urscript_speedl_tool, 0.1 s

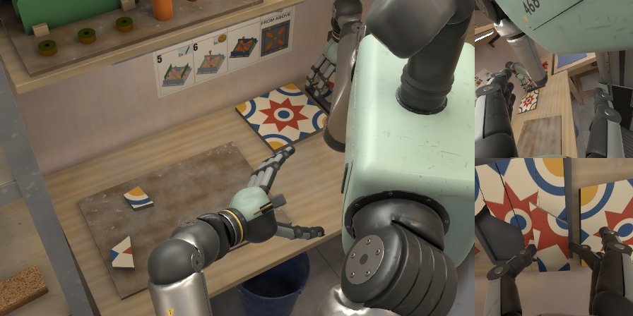R 282 1106 1304, 0 100 0, -89 0 -46, 50, tips 0 -37 145, 23 78 145, 0 30 146, -23 78 145. L 108 819 659, 73 25 63, 42 56 -71, 126, tips 0 76 145, 23 -74 147, 0 -74 147, -23 -74 147. Camera 1190, 0 74 67, 100 0 0

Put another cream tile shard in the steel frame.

speedl(in_tool([-0.029, -0.229, 0.067, -0.01, 0.04, -0.08]), a=5) # right
rq_move(185) # right
set_thumb([0.000, 0.000, 0.000]) # right
set_index([0.000, 0.000, 0.000]) # right
set_middle([0.000, 0.000, 0.000]) # right
set_ring([0.000, 0.000, 0.000]) # right
speedl(in_tool([0.000, -0.002, 0.005, 0.00, 0.00, 0.00]), a=5) # left
rq_move(0) # left
set_thumb([0.000, 0.000, 0.000]) # left
set_index([0.000, 0.000, 0.000]) # left
set_middle([0.000, 0.000, 0.000]) # left
set_ring([0.000, 0.000, 0.000]) # left
